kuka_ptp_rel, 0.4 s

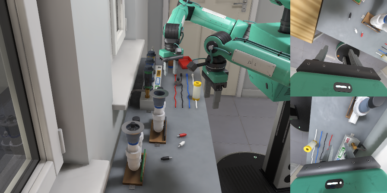R joints 109 32 -101 102 -74 86 142, 561 -110 227, 0 0 -100, 96 28 0, 39. L joints 121 59 -103 108 110 -99 50, 521 322 310, -1 0 -100, 2 -100 0, 70. Torso joints 544. Base. Camera 909 1187 828, -15 -86 -48, -99 17 1

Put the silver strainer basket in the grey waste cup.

R: PTP_REL {A1 -0.58, A2 13.34, A3 -2.08, A4 10.99, A5 -3.88, A6 -0.87, A7 -0.50}
